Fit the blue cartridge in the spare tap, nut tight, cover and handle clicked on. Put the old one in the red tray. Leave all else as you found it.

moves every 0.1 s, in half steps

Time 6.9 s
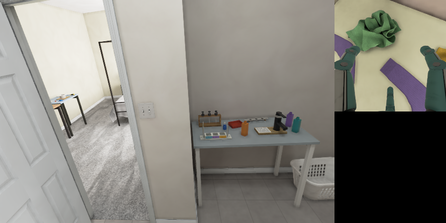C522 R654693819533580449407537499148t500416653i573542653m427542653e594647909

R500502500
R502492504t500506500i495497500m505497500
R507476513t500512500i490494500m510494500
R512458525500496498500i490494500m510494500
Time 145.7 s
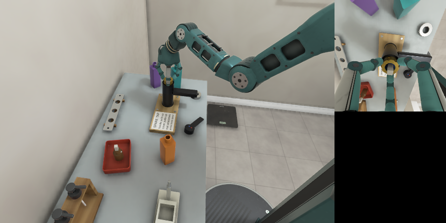C546 R500632433499600500584501446039t500472652i524514652m476514652e559584375

R500500500500460498500t500498500i502501500m499501500
R500500500500412498500t500495500i505503500m495503500
R500500502500390500500t500495500i505503500
R500500500500386500500t500497500
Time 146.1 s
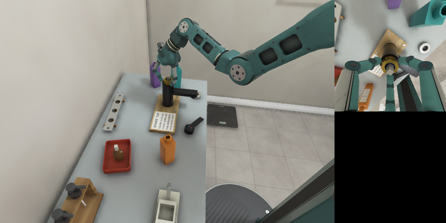C546 R500632433500600500600500504049t500467652i528516652m472516652e559581380

R500500502500388500500
R500500502500388500500t500502500i498499500m503498500
R498500502498388500500t500504500i496498500m504497500
R498498500498394500500
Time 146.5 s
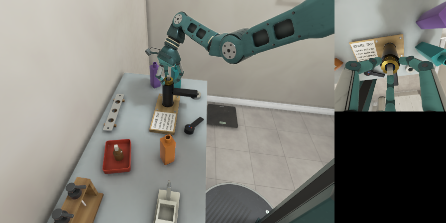C546 R500632433500600500566500575045t500469652i527516652m474515652e552570392

R500498498498432502500t500504500i496498500m504497500
R500500498500482500500t500504500i496498500
R502500500500542500500
R500500500500586500500t500505498i492495497m509495496
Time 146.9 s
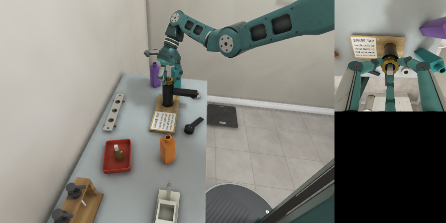C546 R500632433500600500567500575039t500472652i524514652m476514653e550566394

R502500500500610500500t500513494i482490491m520489490
R500500500500614500500t500520491i475486486m526485485
R500498500500614500500t500519492i477487487m524486487
R500498498502614500500t500514494i482490491m519489490
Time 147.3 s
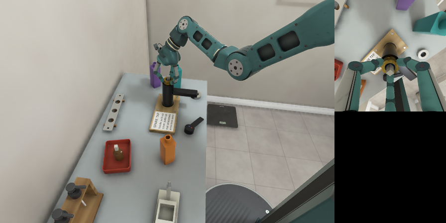C546 R500632433501600499600499503035t500474651i522513651m478513652e557579383

R500498498502612500500t500505499i494497498m507496498
R500498500500606502500t500499500i501500500m499500500
R500498500500568502500t500498500i501501500m499501500
R500500500502520500500t500498500i502501500m499501500
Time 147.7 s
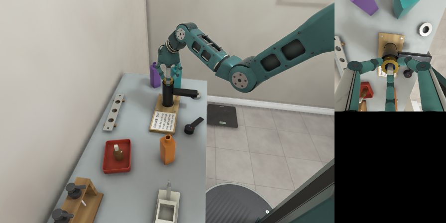C546 R500632433500600500584500445039t500471652i524514652m476514652e559584375

R500500500500458500500t500498500i502501500m499501500
R500500500500412498500t500497500i503502500m497502500
R500500502500390500500i503502500m496502500
R500500500500388500500t500497500i503502500m496502500
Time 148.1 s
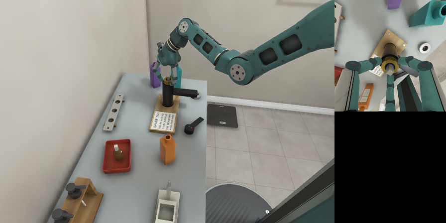C546 R500632433500600500600500504046t500468652i527516652m473516652e558581380

R500500500500386500500
R500500500500386500500t500501501i498499501m503498500
R498500502498388500500t500503501i497498501
R500498502498394500500t500504500i496498500m504497500
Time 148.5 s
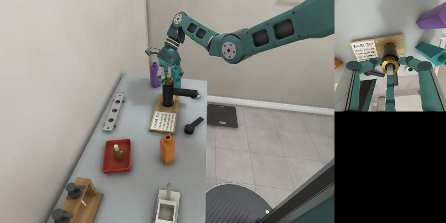C546 R500632433500600500566500575044t500469653i526515653m474515652e552570392

R500498500500432502500t500505500i495497500m504498500
R500500498500474500500t500504499i495497498m504497499
Rt500513495i484491493m515491493
Rt500521490i474485485m526485485
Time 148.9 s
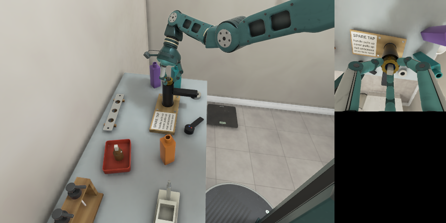C546 R500632433500600500549500587036t500474652i523513652m478513652e548563396

R500500500500508500500t500520491
R500498500500546500500t500518493i476486487m523487488
R500498500500588500500t500517493i477487488
R500498500500610502500i478487488m522487488
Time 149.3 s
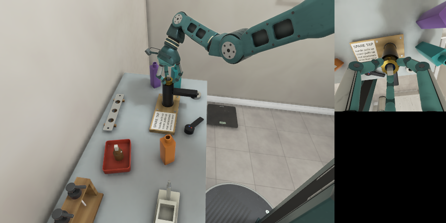C546 R500632433500600500580500560034t500474651i522513652m478513652e552570392

R500498500500614502500t500516493i479488489m521488489
R500498500500614500500
R500498500500614500500t500512496i484491493m516491493
R500498500500612500500t500504499i494497498m506497498
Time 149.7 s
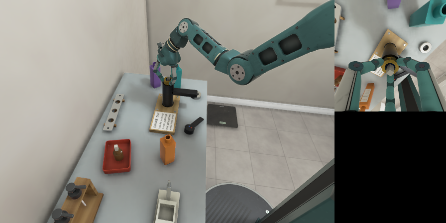C546 R500632433500600500598500482035t500474652i522513652m478513652e558581380

R500498500502606500500t500499500i501500500m499500500
R500498500502568500500t500499500
R500500500500518500500t500498500i501501500m499501500
R500500500498458500500t500498499i501501499m499501499
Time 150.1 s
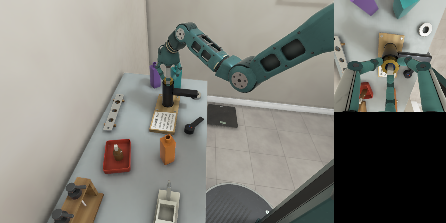C546 R500632433500600500586500449040t500471652i524514652m476514652e559584375

R502502500500414498500t500495500i504503500m496503500
R502502500500392500500i505503500m495503500
R500500500500388500500
R498498500500386500500
